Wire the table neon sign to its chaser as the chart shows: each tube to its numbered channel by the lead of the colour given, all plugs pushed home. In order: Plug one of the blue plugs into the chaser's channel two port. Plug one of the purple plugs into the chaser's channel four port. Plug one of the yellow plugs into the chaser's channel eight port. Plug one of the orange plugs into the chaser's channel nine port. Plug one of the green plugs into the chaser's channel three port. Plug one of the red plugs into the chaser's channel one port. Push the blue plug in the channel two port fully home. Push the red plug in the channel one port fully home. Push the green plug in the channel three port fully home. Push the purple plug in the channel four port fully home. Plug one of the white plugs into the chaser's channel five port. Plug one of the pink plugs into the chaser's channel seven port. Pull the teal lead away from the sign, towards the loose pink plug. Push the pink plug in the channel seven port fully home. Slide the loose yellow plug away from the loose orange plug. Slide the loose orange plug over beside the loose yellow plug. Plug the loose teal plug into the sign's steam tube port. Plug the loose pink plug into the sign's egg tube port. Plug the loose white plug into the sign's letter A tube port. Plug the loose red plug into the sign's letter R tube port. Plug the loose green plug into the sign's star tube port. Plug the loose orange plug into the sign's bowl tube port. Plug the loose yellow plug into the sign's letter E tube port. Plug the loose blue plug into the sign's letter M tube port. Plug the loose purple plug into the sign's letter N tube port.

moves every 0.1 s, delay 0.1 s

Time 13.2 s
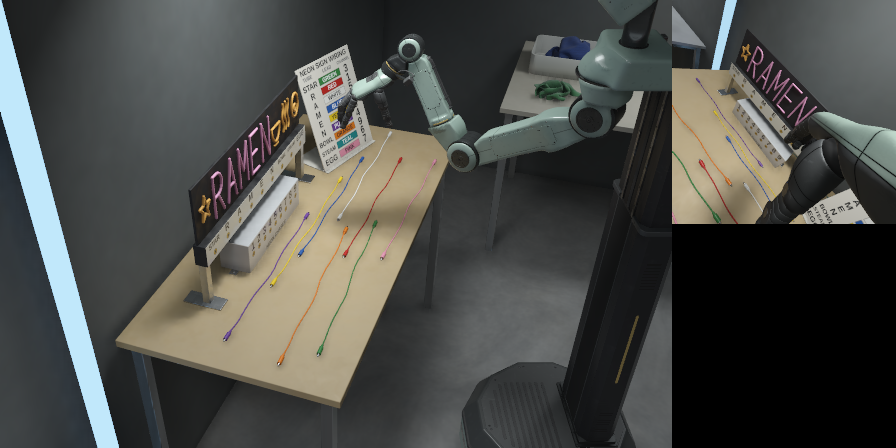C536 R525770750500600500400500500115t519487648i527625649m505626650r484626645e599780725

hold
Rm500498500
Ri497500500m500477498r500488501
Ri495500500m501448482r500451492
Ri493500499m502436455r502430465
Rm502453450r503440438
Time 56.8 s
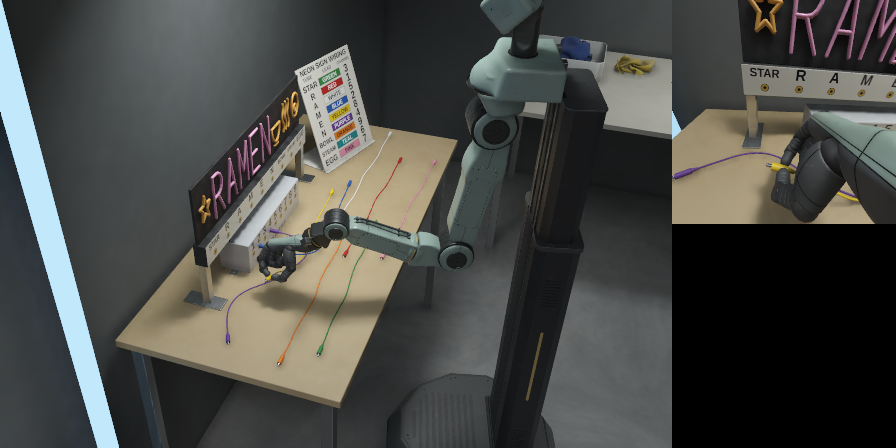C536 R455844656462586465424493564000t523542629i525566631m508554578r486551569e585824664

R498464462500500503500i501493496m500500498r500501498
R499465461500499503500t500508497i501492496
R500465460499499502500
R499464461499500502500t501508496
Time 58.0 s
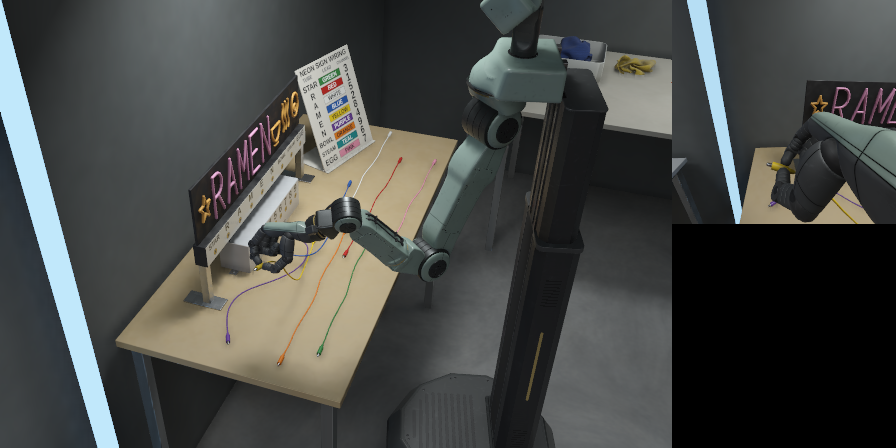C536 R456793608451580466426482565000t523542629i525566631m508554576r486552567e564816644

R506456473500500503500t500506497i501494496
R505455473500500503500t500507497i501493496
R505455474500500503500t500506497i501494496
R505455474500500503500t500507497i501493496
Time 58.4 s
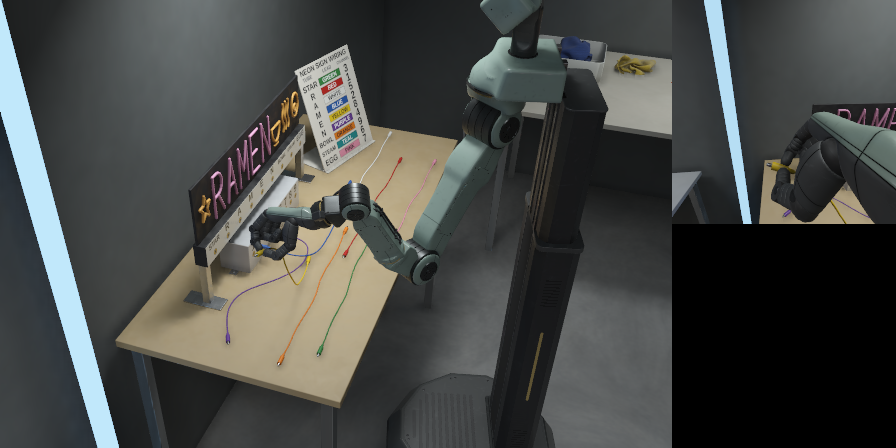C536 R459773596446577466427479565000t523542629i525566631m508554576r486552567e555809631

R506455474500501504500t500505498i501495497
R506455474500501504500t500503498i501496498m500500501r500499501
R506455473500500503500
R506455473500500503500m500500502r500499502
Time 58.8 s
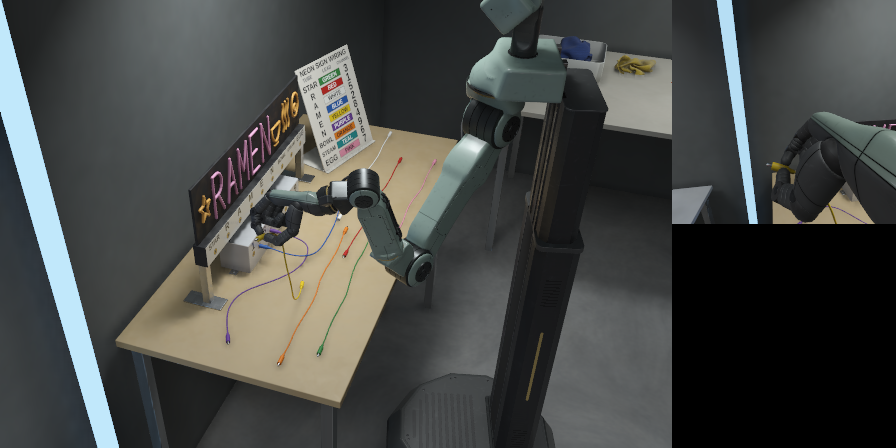C536 R461753585442574466429475566000t523542629i525566631m508554576r486551568e549798617

R506455473500500503500t500504498
R506456474500500503500
R505460479500500504500
R505467485500501503500
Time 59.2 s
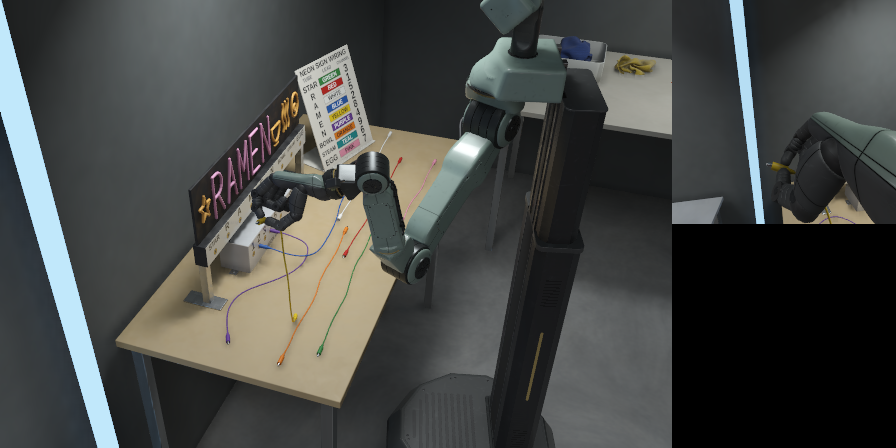C536 R464733573438571467431471566000t522542629i525566631m508554578r486551569e545784603

R506481499500503501500
R506497514500505500500
R504513529500506499500
R504523539500507498500m500500501
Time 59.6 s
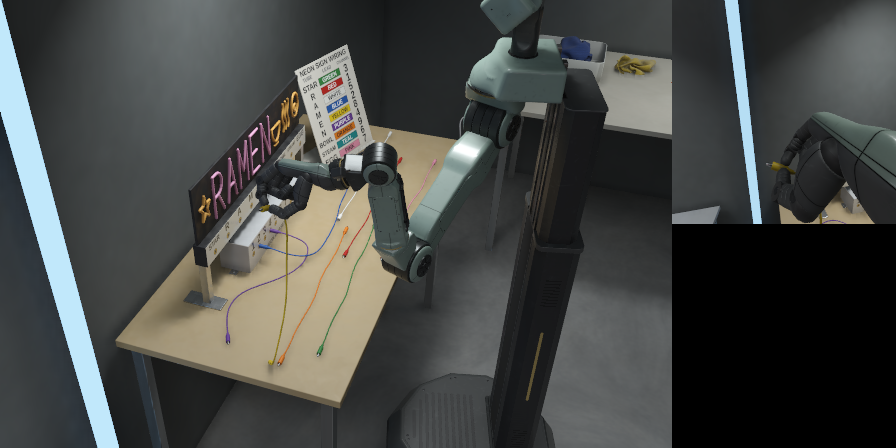C536 R466728575436571470435470570000t522542629i525566631m508554578r486551569e545778597

R504528543499508498500
R504529543500509498500t501505498i501495497m500500499
R505528543500509497500i501494497r500500499
R505528543500509497500t501506497i501494496m500500498r500501498
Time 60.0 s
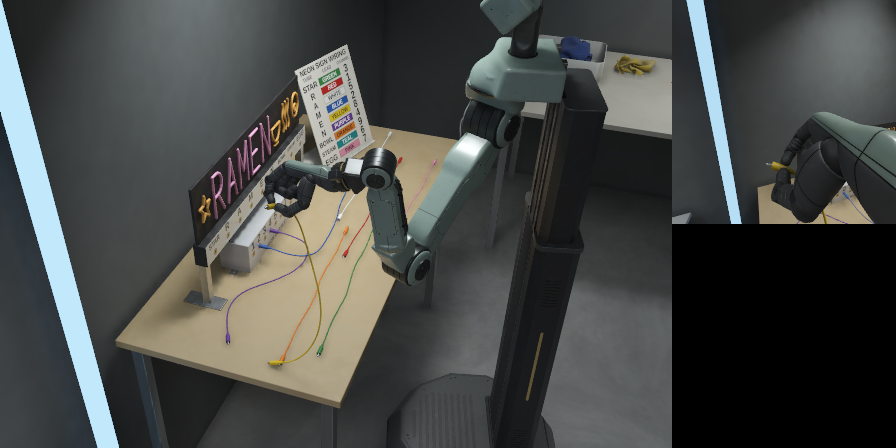C536 R468740594435572478443473578000t523542629i525566631m508554578r486551569e546789607

R504528544500509497500t500507497i501493496
R504529544500509497500t500508497i501492496
R504529544500508497500
R504528544500508497500m500500499
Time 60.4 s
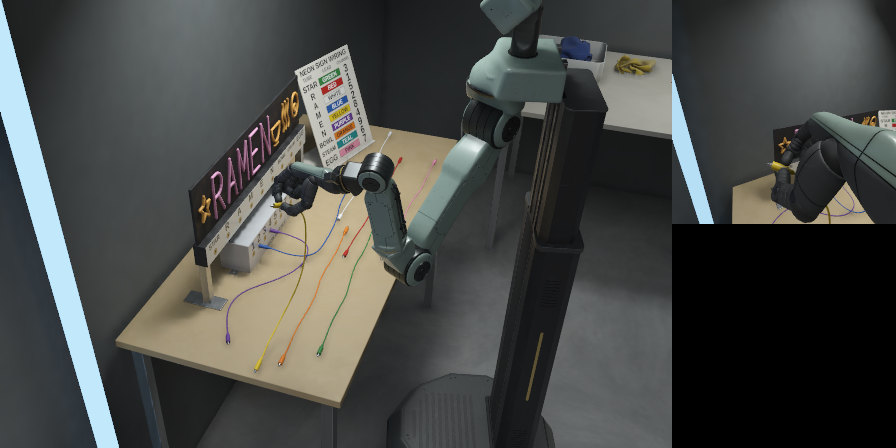C536 R470753614435575485453476585000t523542629i525566631m508554577r486552568e548798618

R505527543499509497500i502492495
R505528543499509497500
R504528543500509497500
R504528543500509497500
